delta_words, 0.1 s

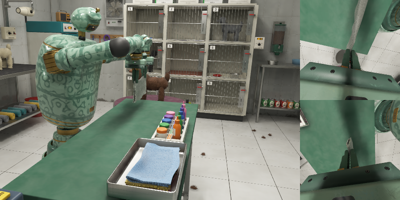R -75 254 1469, 0 100 -1, -98 0 22, 5. L -31 253 1664, 0 100 -1, -98 0 21, 4. Base. Camera 430, 1 24 97, 100 -3 0

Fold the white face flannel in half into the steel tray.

R near 1 tipaway 0 close 5 L near 2 tipaway 0 close 4 B503469497
